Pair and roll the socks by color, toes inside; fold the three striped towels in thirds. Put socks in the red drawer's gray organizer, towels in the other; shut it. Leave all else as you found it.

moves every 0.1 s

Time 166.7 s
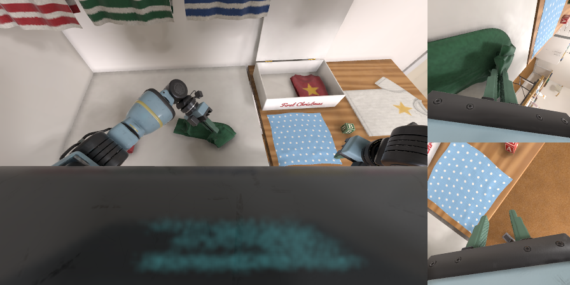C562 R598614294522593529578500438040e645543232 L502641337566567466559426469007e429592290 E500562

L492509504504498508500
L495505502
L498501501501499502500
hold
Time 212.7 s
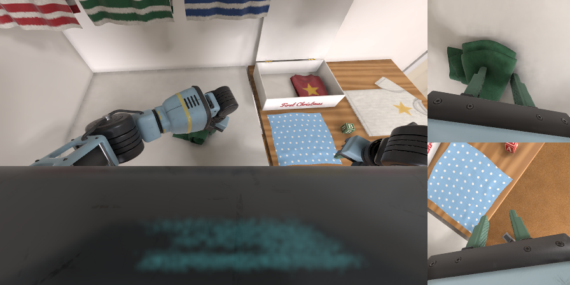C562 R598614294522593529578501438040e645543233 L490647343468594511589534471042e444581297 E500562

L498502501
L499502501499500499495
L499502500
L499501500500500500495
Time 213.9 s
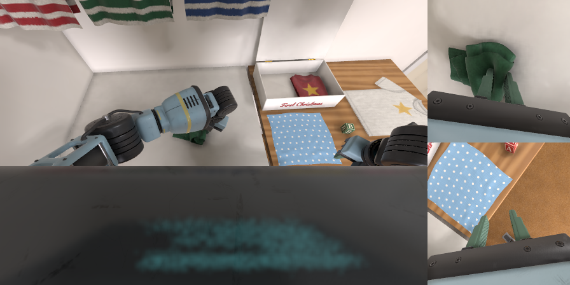C562 R598614294522593529578501438040e645543233 L489647343467594511589534471017e443581297 E500562

hold
L499503500499500500495
L500503500499500500500
L498499499499499497496
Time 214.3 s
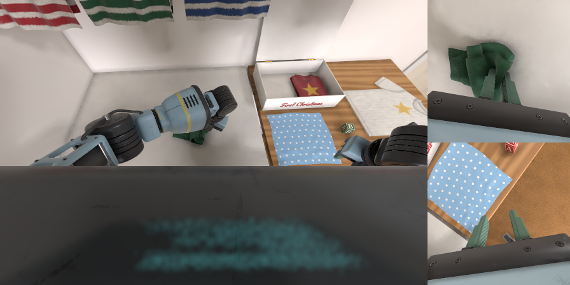C562 R598614294522593529578501438040e645543233 L489647343468594511590534471012e443581297 E500562

L496495499498498493500
L494493500497498491497e478498502
L494491501497498490500
L494490501497497491497
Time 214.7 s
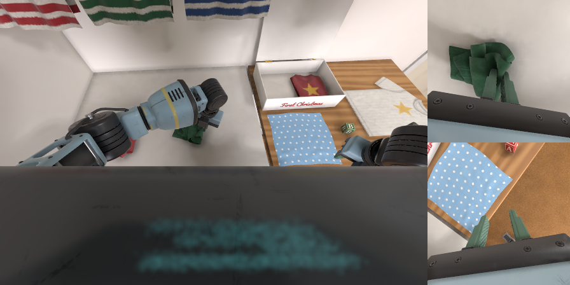C562 R598614294522593529578501438040e645543232 L487643343480598506594521472008e435581298 E500562

L495490500497497491500
L496491500497498489500
L495493500497498486500
L494494500497497485500
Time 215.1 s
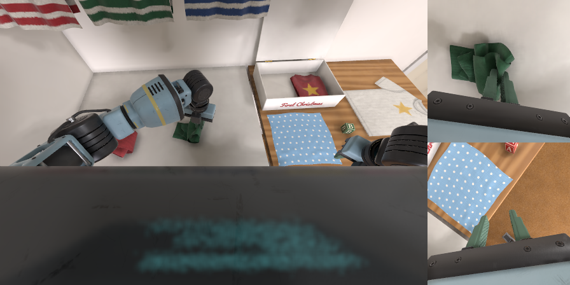C562 R598614294522593529578501438040e645543232 L485640343498600501597502475008e426581296 E500562

L494493500497497485500
L495492501496498485500
L495493501496498485500
L495493501497498485497
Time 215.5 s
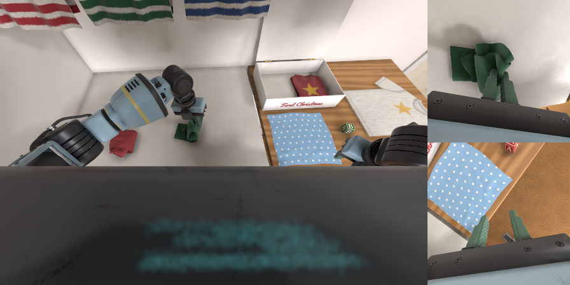C562 R598614294522593529578501438040e645543232 L483637343517598497596482479008e417584293 E500562

L495493500497498486500
L496494500497498485500
L498497500497498484500
L498499500497498484500
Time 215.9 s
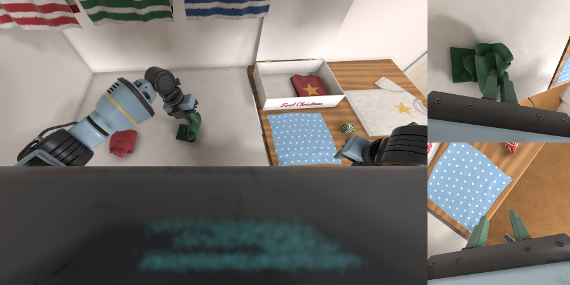C562 R598614294522593529578501438040e645543232 L481634343541591493589458483008e410587289 E500562

L497499500497498485500
L497499500498498485500e489506490
L498498500498499484500
L498498500497499484500
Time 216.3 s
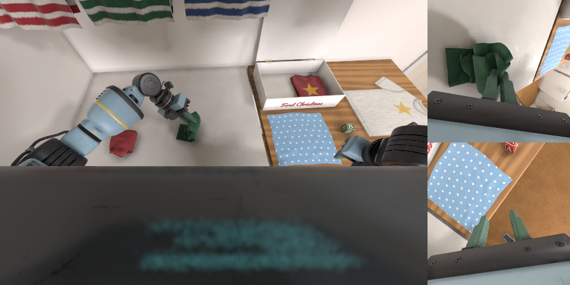C562 R598614294522593529578501438040e645543232 L480633343561578490577438487008e406590284 E500562

L498498500497499484500
L497498501498498484500
L497498500498498485500
L498498500498499489500
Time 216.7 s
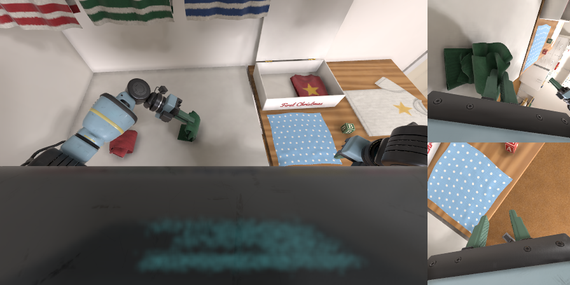C562 R598614294522593529578501438040e645543232 L479632344577563489562422491008e405594280 E500562

hold
hold
hold
hold
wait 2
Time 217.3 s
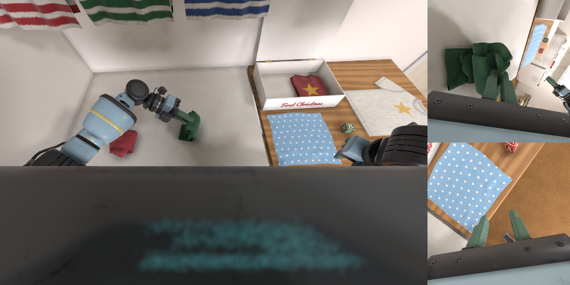C562 R598614294522593529578500438040e645543232 L479632344579561489560421491008e405594280 E500562

L501500499
hold
hold
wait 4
L495503500
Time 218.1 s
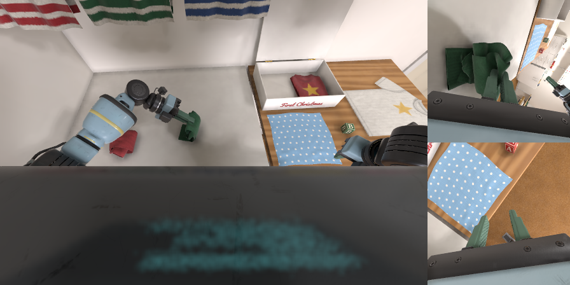C562 R598614294522593529578501438040e645543232 L479632343578561489560421491008e405594279 E500562

L490505500500499500500
L488506500500498500500
L488506501500498500500
L488506501500498500500
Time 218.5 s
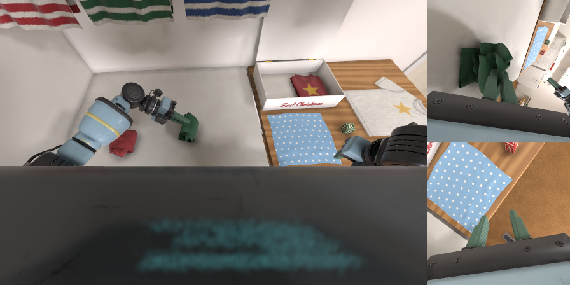C562 R598614294522593529578501438040e645543232 L474635344579561491561421493008e403595278 E500562

L489506500
L488506500500499502500
L487507501500498504500
L488508501500498505500
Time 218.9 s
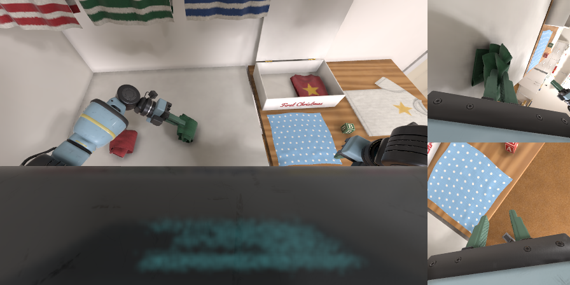C562 R598614294522593529578501438040e645543232 L469637344577563492563423494008e401595276 E500562

L488508500501499506500
L488508500501499506500
L487508501500498506500
L489508500500499506500
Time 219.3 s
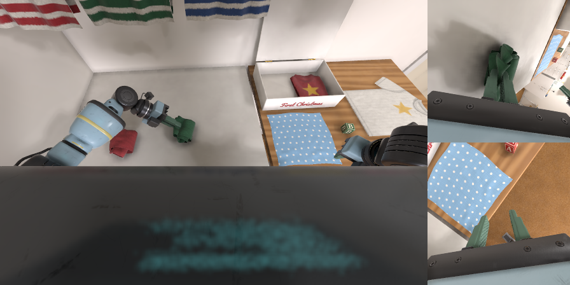C562 R598614294522593529578501438040e645543232 L463641344571571495570429495008e398594276 E500562

L491506500500500506500
L495504500500500504500
hold
hold
L499500500
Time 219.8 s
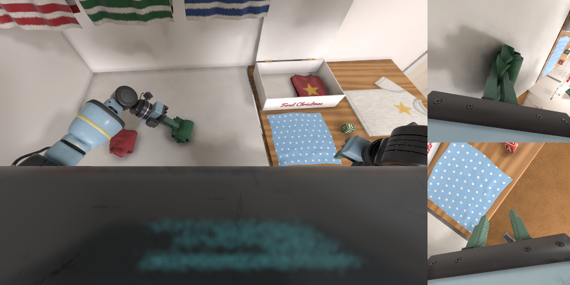C562 R598614294522593529578500438040e645543232 L462643344567574495574432495008e397593276 E500562

hold
hold
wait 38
L500501500500500501500
L501501500501500507500
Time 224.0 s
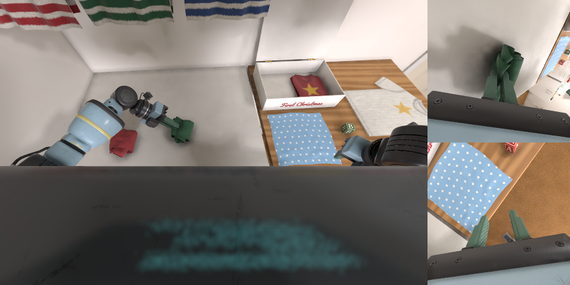C562 R598614294522593529578501438040e645543232 L462643344567574495574433495008e397593276 E500562

L501501500501500513500
L501500500501500516500
L501500501501500517500
L501501500501500517500
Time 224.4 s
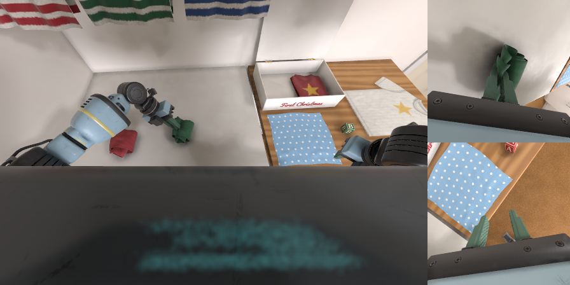C562 R598614294522593529578500438040e645543232 L462643344547588497588453493007e398590279 E500562

L501501500501500515500e505491512
L500500500500500510500
hold
hold
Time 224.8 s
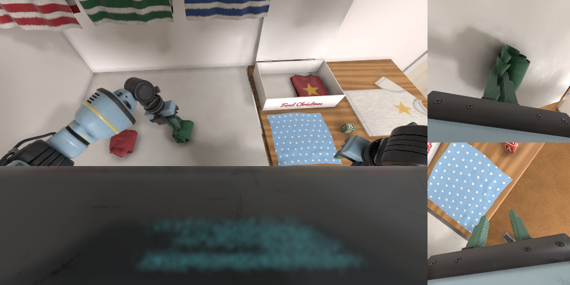C562 R598614294522593529578500438040e645543233 L462643344536593497593464493007e399588282 E500562

hold
L497501500500500500540
L493502500500500500540
L491502501500500500540
L491501501500500500532
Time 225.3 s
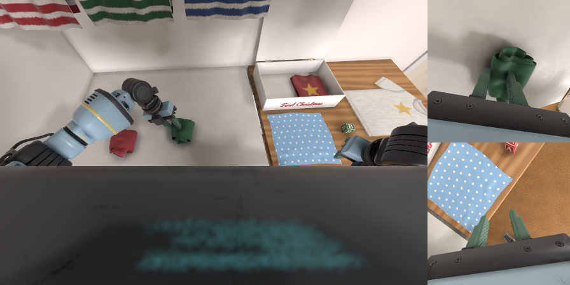C562 R598614294522593529578500438040e645543232 L460644344536593497593464493038e398588282 E500562

L491501501
L492502500
L495501500
hold
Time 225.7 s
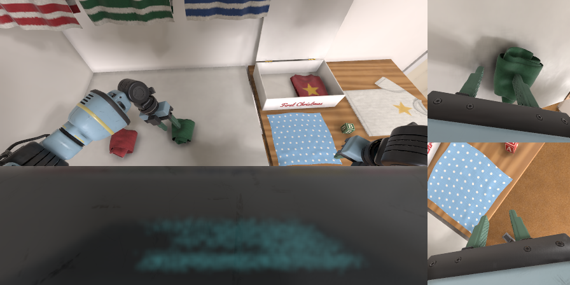C562 R598614294522593529578501438040e645543232 L457644344536593497593464493056e397587281 E500562

hold
hold
L500494501501500504540
L499487501501500509540
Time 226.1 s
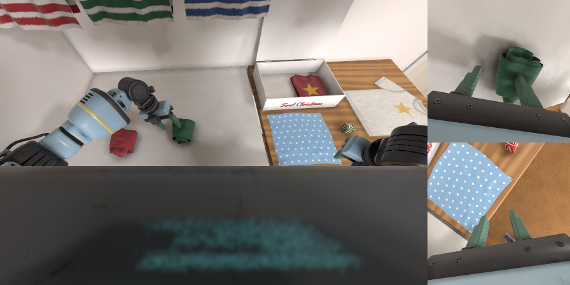C562 R598614294522593529578500438040e645543232 L456642345533595498594467493072e397587281 E500562

L498484500501500511540
L500486499500500510530
L507489499500500510500
L514492499500500510500
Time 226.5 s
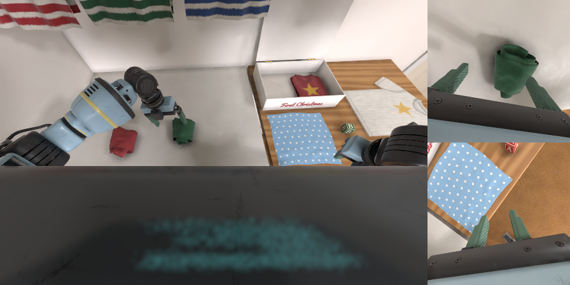C562 R598614294522593529578500438040e645543233 L458637344517598499598483493109e399584285 E500562

L517495497500500509500
L518495497501500509500
L518495497501500509500
L516495498500500509500
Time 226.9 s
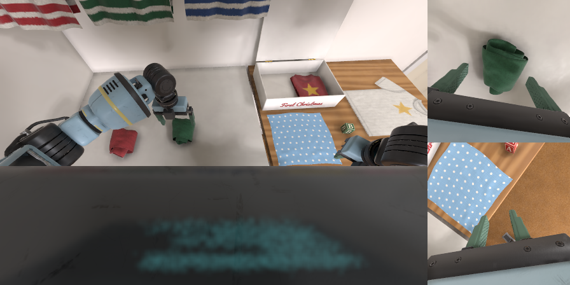C562 R598614294522593529578500438040e645543233 L465635343504600500600496493109e406583290 E500562

L510498499500500506500
L504499500
hold
hold
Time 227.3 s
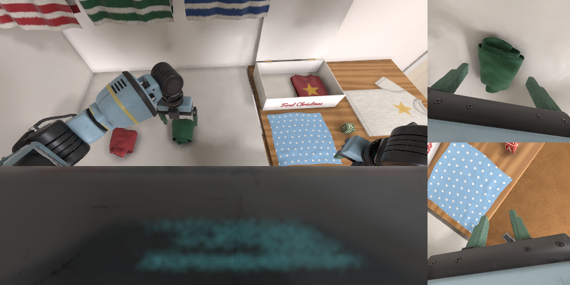C562 R598614294522593529578500438040e645543233 L467634343500600500600500493109e410582292 E500562

hold
hold
L500510499
L500521499500499500500
L500525499
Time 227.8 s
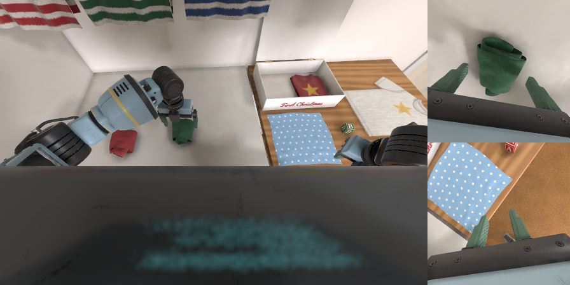C562 R598614294522593529578500438040e645543233 L467639343500600500600500494109e410584291 E500562

L500524499500498500500
L500524499
L500522499500499500500e503505498
L500514500
